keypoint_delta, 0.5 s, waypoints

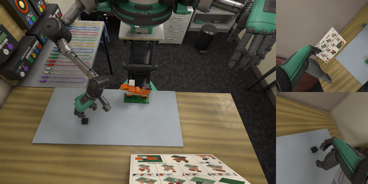R -238 633 268, -7 99 11, -86 0 -51, 43, tips 16 18 124, 24 76 125, 7 76 125, -10 40 66, -22 39 60. L 288 253 308, 0 100 0, 28 0 96, 96, tips 15 12 123, 21 -106 124, 4 -106 125, -13 -107 122, -28 -104 102. Base. Camera 739, 2 85 53, 100 -3 0

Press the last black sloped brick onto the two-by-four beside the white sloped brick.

R455530461519497493511498554t500499500i500500500m500500500r500500500l500500500 L500500500
